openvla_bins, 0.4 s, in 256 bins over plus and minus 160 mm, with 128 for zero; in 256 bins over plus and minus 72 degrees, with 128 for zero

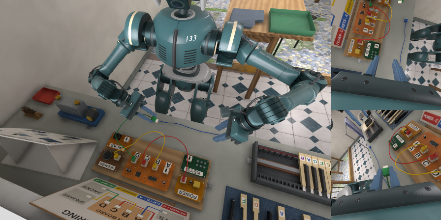R -57 32 728, 79 52 33, -51 85 -14, 19. L 189 84 624, -41 40 82, 33 -77 55, 38. Base. Camera 770, -5 -61 -79

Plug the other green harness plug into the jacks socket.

96 124 127 183 161 158 21 128 128 128 128 128 128 88 128 128 128
